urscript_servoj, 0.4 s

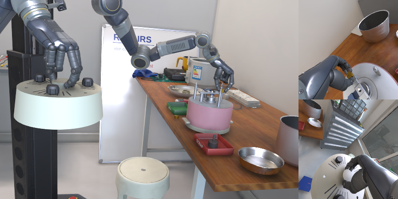R joints 69 43 -54 127 46 -103 12, 408 -268 306, 0 0 -100, 99 15 0, 32, tips 14 23 124, 23 69 125, 6 71 125, -10 43 56, -22 42 51. L joints 68 44 -48 80 21 -74 17, 511 527 186, -1 0 -100, -81 -58 0, 15, tips 16 -33 124, 24 -62 125, 6 -63 125, -10 -40 59, -21 -41 54. Torso joints 638. Base. Camera 927 -674 460, -53 80 -28, 81 58 9
servoj([1.2000, 0.7431, -0.9416, 2.2104, 0.8073, -1.8059, 0.2067]) # right
rq_move(171) # right
set_thumb([0.014, 0.023, 0.124]) # right
set_index([0.023, 0.069, 0.125]) # right
set_middle([0.006, 0.071, 0.125]) # right
set_ring([-0.010, 0.043, 0.056]) # right
set_little([-0.022, 0.042, 0.051]) # right
servoj([1.1863, 0.7597, -0.8334, 1.3892, 0.3716, -1.2859, 0.3051]) # left
rq_move(215) # left
set_thumb([0.016, -0.033, 0.124]) # left
set_index([0.024, -0.062, 0.125]) # left
set_middle([0.006, -0.063, 0.125]) # left
set_ring([-0.010, -0.040, 0.059]) # left
set_little([-0.021, -0.041, 0.054]) # left
set_torso([0.638])
set_base([0.000, 0.000, 0.0000])

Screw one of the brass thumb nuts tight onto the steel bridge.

servoj([1.1973, 0.7455, -0.9409, 2.2091, 0.8073, -1.8063, 0.2087]) # right
rq_move(211) # right
set_thumb([0.017, 0.050, 0.116]) # right
set_index([0.022, 0.057, 0.122]) # right
set_middle([0.006, 0.058, 0.120]) # right
set_little([-0.021, 0.041, 0.052]) # right
servoj([1.2323, 0.8993, -0.7981, 1.1278, 0.9961, -1.2811, -0.6567]) # left
rq_move(254) # left
set_thumb([0.014, -0.044, 0.120]) # left
set_index([0.022, -0.057, 0.123]) # left
set_middle([0.006, -0.055, 0.122]) # left
set_ring([-0.010, -0.042, 0.057]) # left
set_little([-0.021, -0.041, 0.051]) # left
set_base([0.000, 0.000, 0.0002])
